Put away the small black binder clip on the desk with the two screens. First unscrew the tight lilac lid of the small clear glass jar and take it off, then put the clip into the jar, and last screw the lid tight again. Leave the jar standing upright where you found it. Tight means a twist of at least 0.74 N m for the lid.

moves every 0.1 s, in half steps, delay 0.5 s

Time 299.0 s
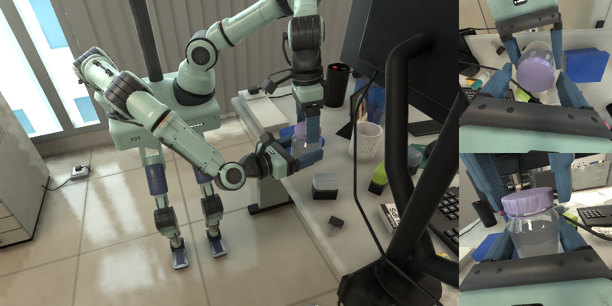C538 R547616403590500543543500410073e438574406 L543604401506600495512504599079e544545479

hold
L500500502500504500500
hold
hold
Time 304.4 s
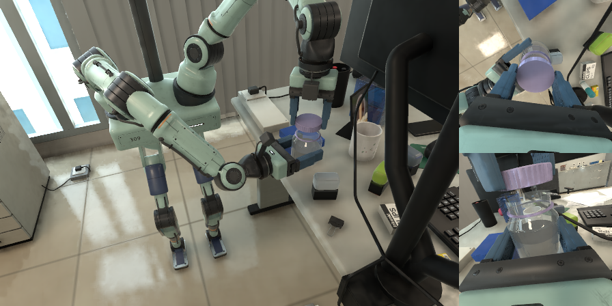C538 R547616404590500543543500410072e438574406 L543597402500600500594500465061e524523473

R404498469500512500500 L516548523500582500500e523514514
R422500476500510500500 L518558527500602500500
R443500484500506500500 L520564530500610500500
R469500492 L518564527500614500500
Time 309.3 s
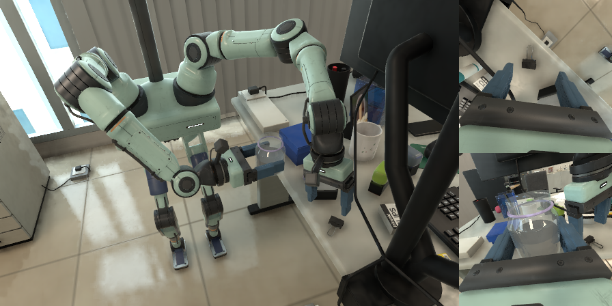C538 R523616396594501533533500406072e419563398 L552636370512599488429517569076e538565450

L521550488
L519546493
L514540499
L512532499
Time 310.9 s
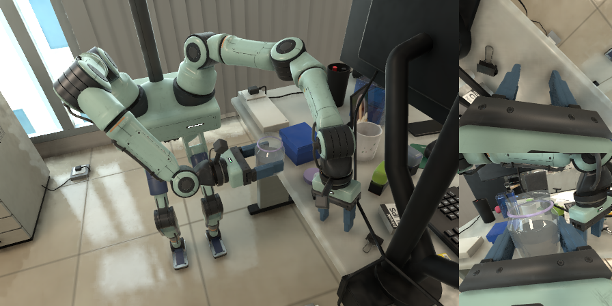C538 R521616395595500532532500405072e417563397 L557648367512599488428517568052e537574446

R369500456500524500500 L479484480475402480500
R396498466500518498500 L480486478473400480500
R426500476500514500500 L487486481472398478500e459500459
R461500487 L499488482466400477500e461508461
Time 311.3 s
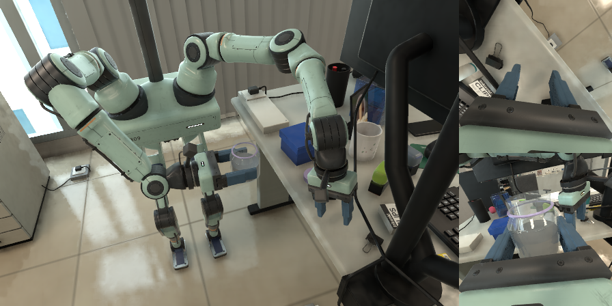C538 R501616388598500520520500402072e402556396 L554642365520597486417524550052e536569446

L515490481460404477500
L523494482450408476500
L528498480444412476500
R500498500 L528500480438416473500
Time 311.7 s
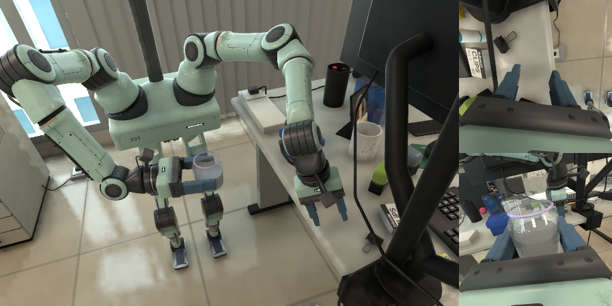C538 R482616382600500508508500400072e390552397 L551640362538592489408538493052e530565440

L528502478436418473500
L528502480436420473500
L525502482440426475500
L521502488451440480500
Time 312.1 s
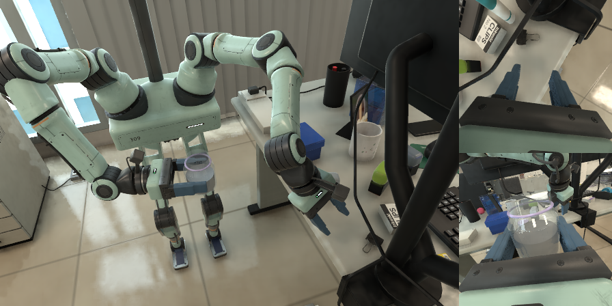C538 R480616381600501506506500400072e388551397 L554638358556583492434539436052e524568435

L515502491465458485500
L508500497481476491500
hold
hold
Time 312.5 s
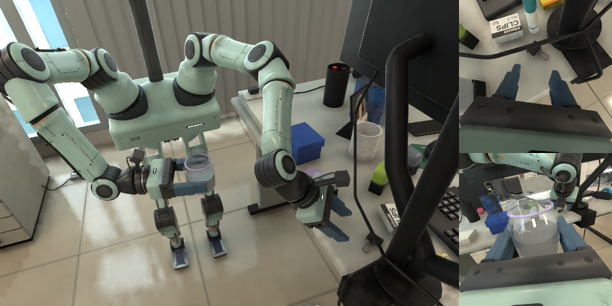C538 R480616381600501506506500400072e388551397 L559639355571570494478515404052e518573429

hold
L508508497500502500500
L518518495500506498500
L533530492500510496500
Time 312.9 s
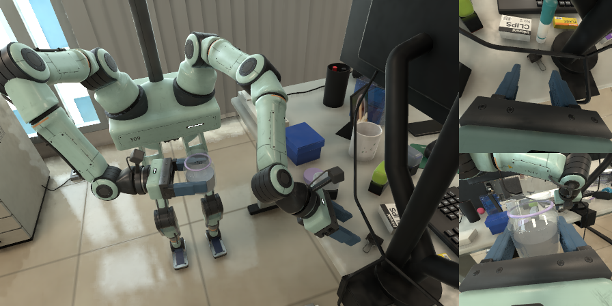C538 R480616381600501506506500400072e388551397 L561639354577564498497500400052e514578426

L539536491500512494500
L537536491
L529532494498506496500
L522526496
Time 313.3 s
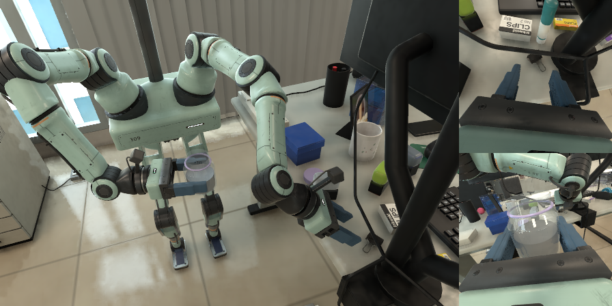C538 R480616381600501506506500400072e388551397 L561639354577564498497500400052e514578426

L516522499
L510516507500500500500
L505508516
L500502522
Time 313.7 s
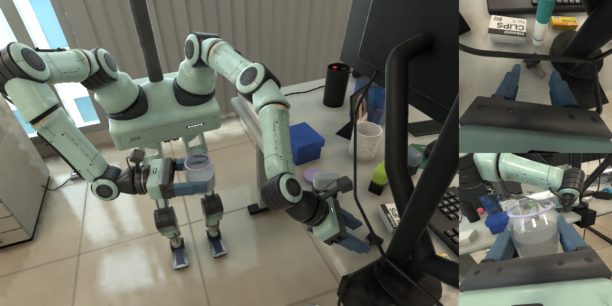C538 R480616381600501506506500400072e388551397 L568646352578562493491500400052e514584426

L500500526
L501500518
hold
hold
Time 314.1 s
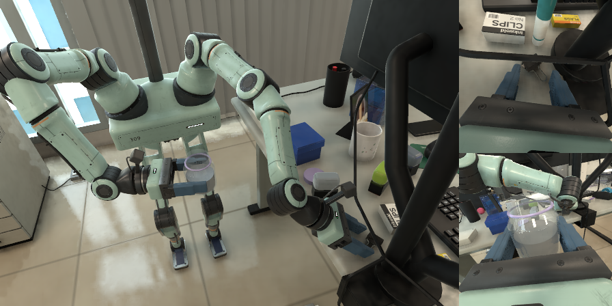C538 R480616381600501506506500400072e388551397 L570649353579561492491500400052e515586427

hold
L500500494
L501500488
L505500486
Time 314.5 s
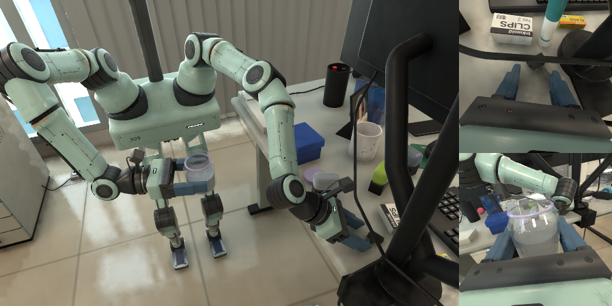C538 R480616381600501506506500400072e388551397 L570649356579561492490500400052e518583429

L513500489
L516500495
L514500501
L509500509
L505500516
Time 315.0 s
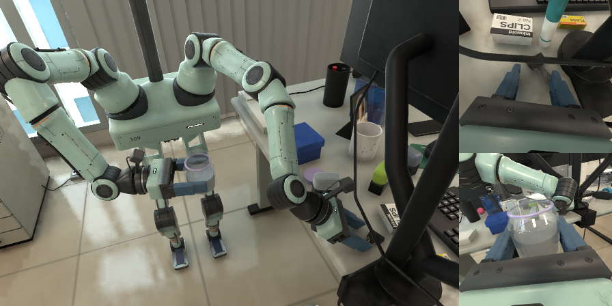C538 R480616381600501506506500400072e388551397 L570649355579561493491500400052e517584428

L504500522
L502500524
L500500524
L498500520
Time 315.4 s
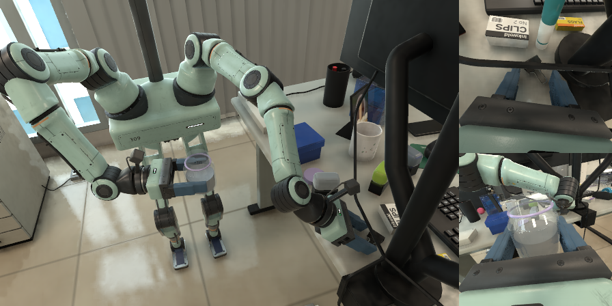C538 R480616381600501506506500400072e388551397 L572649354578562492491500400052e517585428

L499500514
hold
hold
hold
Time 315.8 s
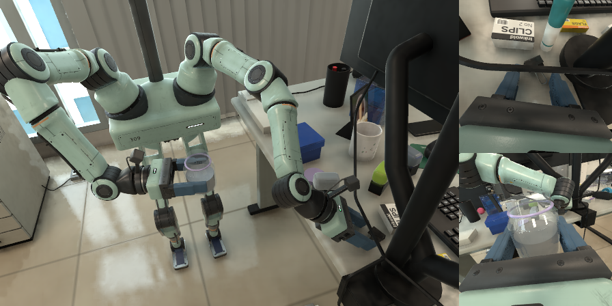C538 R480616381600501506506500400072e388551397 L573649358579561492491500400052e521581430

L502500498500494500500
L504500494500490500500
L505500492500484498500
L507500492500482498500
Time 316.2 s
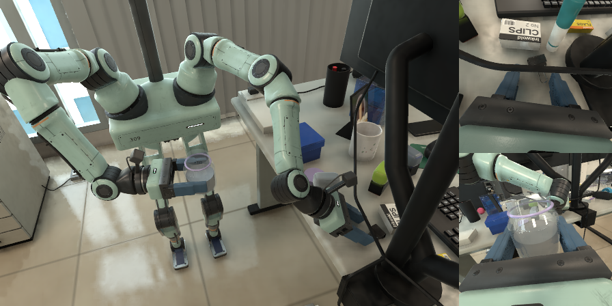C538 R480616381600501506506500400072e388551397 L573649360579561493491500400052e523580431

L507500492500482498500
L506500494500484498500
L502500498500488498500
hold
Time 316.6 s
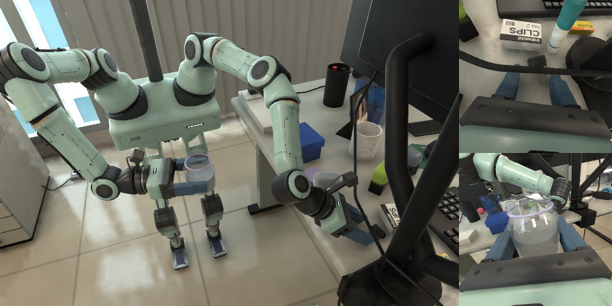C538 R480616381600501506506500400072e388551397 L573649359579561495494500400052e520583430

L500500500
hold
hold
L500500500500500500497
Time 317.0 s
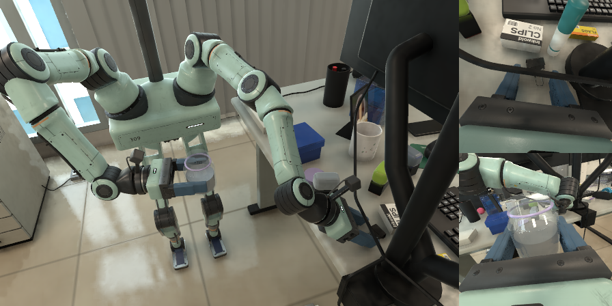C538 R480616381600501506506500400072e388551397 L574649358580560504505500400052e512590425

hold
L500500500500500500497
hold
L500500500500500500497
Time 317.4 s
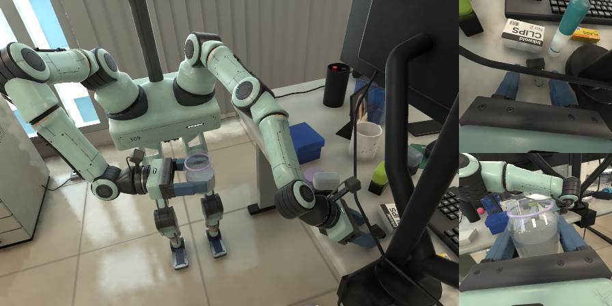C538 R480616381600501506506500400072e388551397 L574649358580560505506500400052e511591425

hold
L500500500500500500497
hold
L502500500500500500497
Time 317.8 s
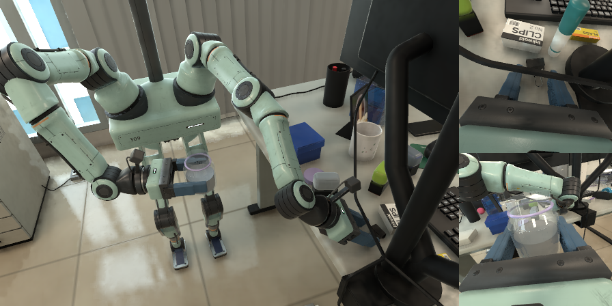C538 R480616381600501506506500400072e388551397 L574649358580560505506500400046e511591425

hold
L500500500500500500497
hold
L500500500500500500497
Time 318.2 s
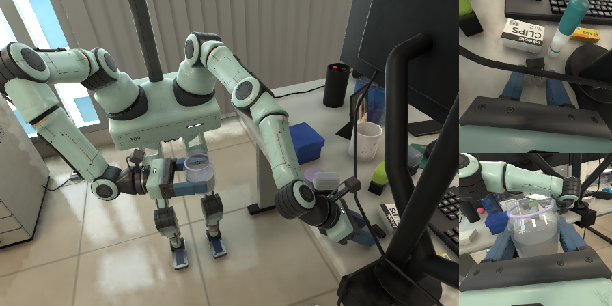C538 R480616381600501506506500400072e388551397 L574649358580560505506500400040e511591425

L500500500
L500500500500500500497
hold
L500500500500500500497
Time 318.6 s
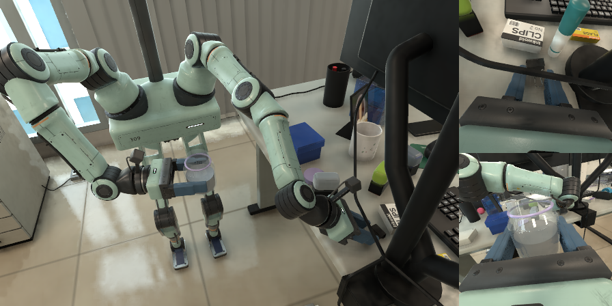C538 R480616381600501506506500400072e388551397 L575649358580560505506500400034e511592425

hold
L500500500500500500497
hold
L500500500500500500497
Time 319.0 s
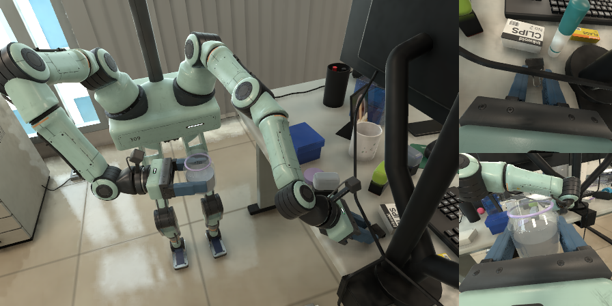C538 R480616381600501506506500400072e388551397 L574649358580560505506500400028e511592425

hold
L500500500500500500497
hold
L500500500500500500497
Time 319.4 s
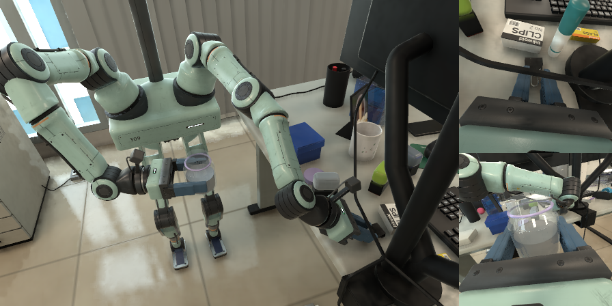C538 R480616381600501506506500400072e388551397 L574649358580560505506500400022e511592425

hold
L500500500500500500497
hold
hold
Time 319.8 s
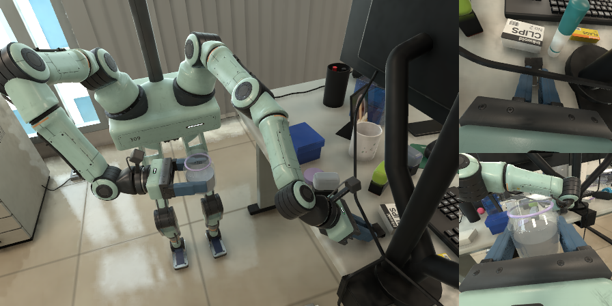C538 R480616381600501506506500400072e388551397 L574649358580560505506500400016e511592425

L500500500500500500496
L500500500500500500508
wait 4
L486492501500500500504
L468484500
L446470500500498502500
R502498500500500498500 L427460505498494506500
R514498505502498496500 L412444521493484516500
R531498514504496494500 L409428539488472525500
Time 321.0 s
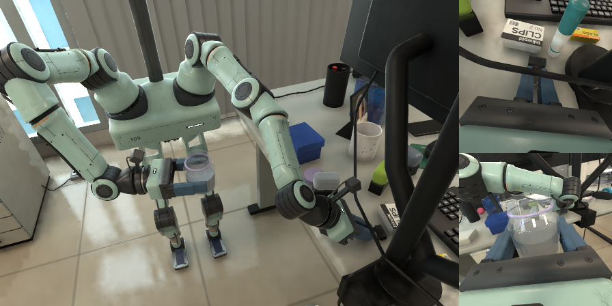C538 R480616381600501506506500400072e388551397 L574649358580560505506500400014e511591425

R564498529507490490500 L423408558485464533500
R593496541509486489500 L443394568485458537500
R615494551509482485500 L459384571483458539500
R624494553511482483500 L465380572483456541500
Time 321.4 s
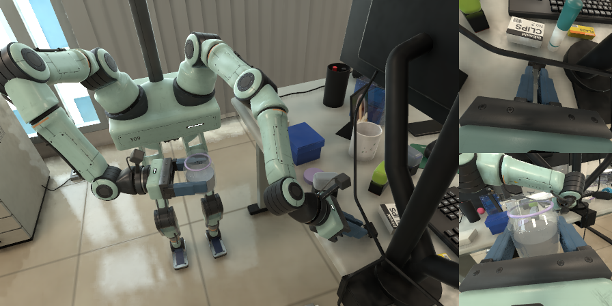C538 R480616381600500506506500400072e389552397 L565644358579562506508499400013e514581426

R628494556511482483500 L467376572483456541500
R628494556513482483500 L465376572483456541500e533422571
R628494556513480483500 L465376572483458541500e529428572
R628494556513480483500 L464380574485460539500e524430576
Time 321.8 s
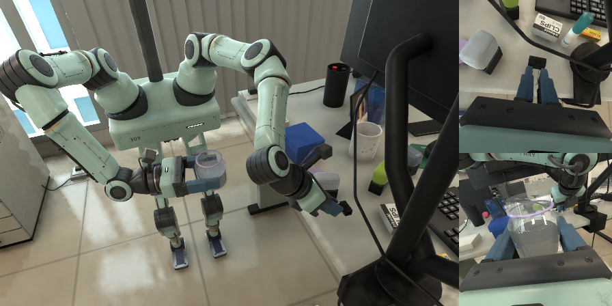C538 R492616386599494512513503401072e397558395 L552628368564576514529494404013e521563433

R628494558511480481500 L466394584485464535500e523426588
R628494556511482481500 L467416592490470527500
R624496553513482483500 L474450584493480517500
R615494551511484485500 L481476567497490510500
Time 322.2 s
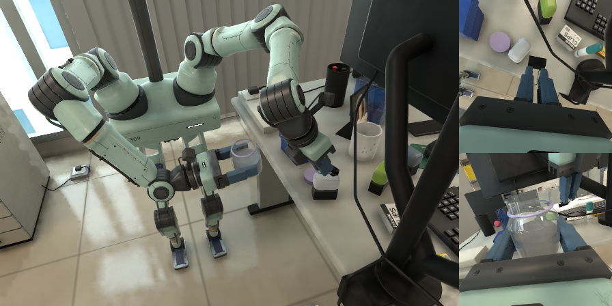C538 R511615394596484521523508403072e408566394 L547610378543588518550493414013e526552442

R591494539509488489500 L489494539
R564498527507492490500
R535498513
hold
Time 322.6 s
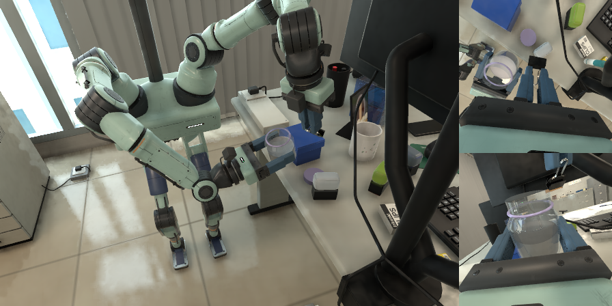C538 R536614405590471533537512408072e431583401 L541591394519597516570498428013e531536461

R502498500500500500500
R500500500
hold
L500502500
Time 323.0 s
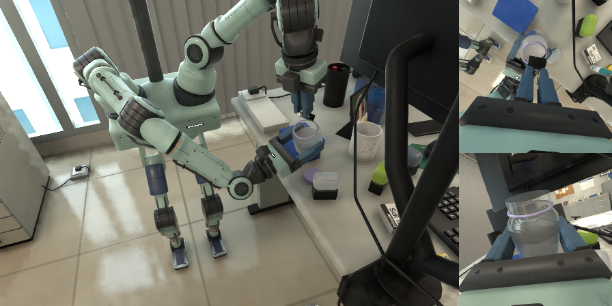C538 R551613412585462537545514412072e443594410 L539589401516597516572500430013e531533466

L504512504
L507524509
L511538513
L513548515
L515550515
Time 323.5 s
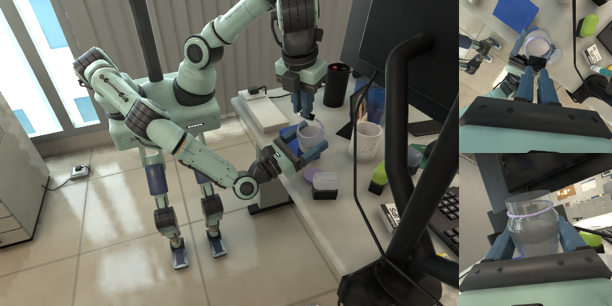C538 R552613412585462537545514412072e443594411 L539589401516597516572500430013e531533466

L517546517
L515534515
L515526515e513506515
L509514511
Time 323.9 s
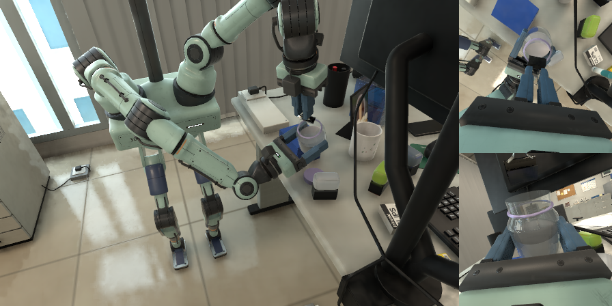C538 R552613412585462538545514412072e443594411 L540593402516597516572500430013e532533468

hold
hold
hold
L500500500500500500510
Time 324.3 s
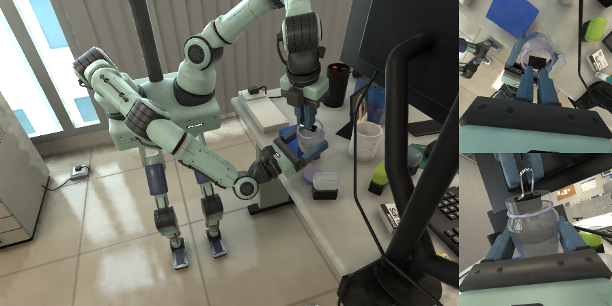C538 R552613412585462538545514412072e443594410 L543601405516597516572500430013e534534470

L500500500500500500506
L500496498
L494482494
L491468489
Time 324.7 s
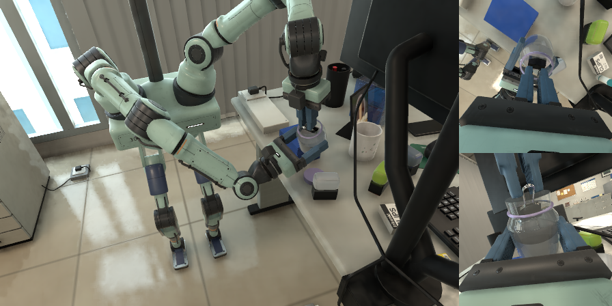C538 R552613412585462538545514412072e443594410 L543602406516597516572500430013e535535471

L491458489498496502500
R498498498 L495460492496494502500
R493500485496502504500 L498472496
R482502469491504511500
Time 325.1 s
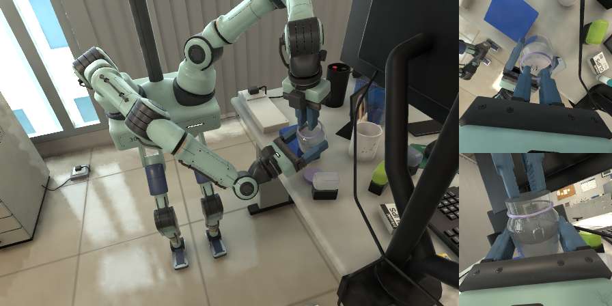C538 R552613412585462538545514412072e443594410 L543602406516597516571500430019e535535471

R464506439480508521500 L500496500500498500500
R448508416474510528500e451422460 L502506500500498500500
R438510397467512534500 L514548507494488504500
R436510395467514536500 L527596516487478507500
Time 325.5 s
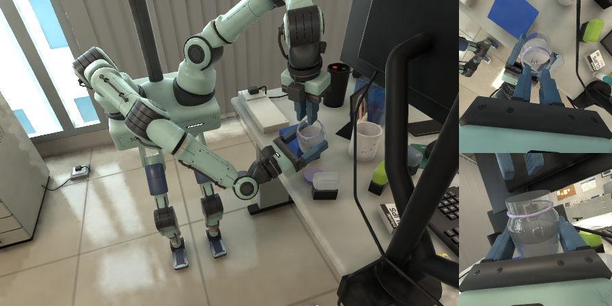C538 R552613412585462538545514412072e443594410 L542595404515598515573499432019e533533470

R446508412474512530500 L539632521483468509500e544540533
R461506437480508523500 L541642521483464511500
R478502466489504513500 L539642517483464513500
R491500483 L537634515483464513500
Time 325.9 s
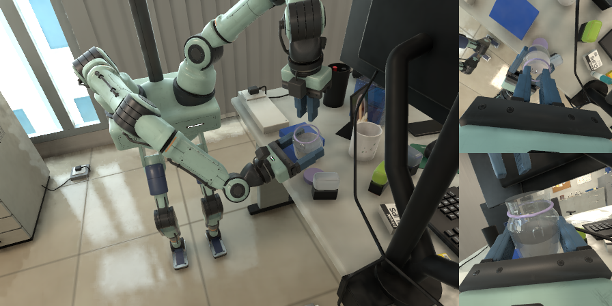C538 R545615401590477537540509409072e436582404 L542595404514598515574499433019e533533471

L529608510485470509500
L520578505489478507500
L510542501
hold
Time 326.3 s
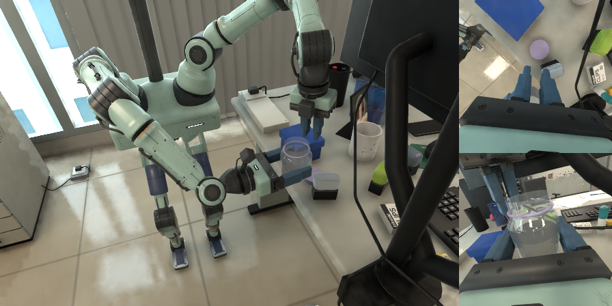C538 R536616387594499533533501406072e430573401 L548617407507599508585498447019e541541475

hold
hold
L498500502500500500540
L498500500500500500540
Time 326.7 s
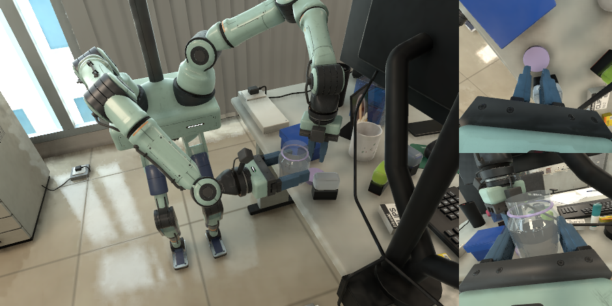C538 R536616386595501532532500405072e430573401 L553635409500600501593500462019e545548477

L500500500500500500540
L500500500500500500520
hold
hold
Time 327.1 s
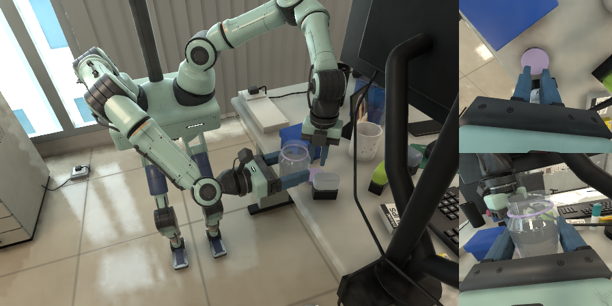C538 R536616386595500532532500405072e430573401 L554636409500600500593500463028e545548477

L500502500
L500516500
L500534500e510524497
L500558500e515538493
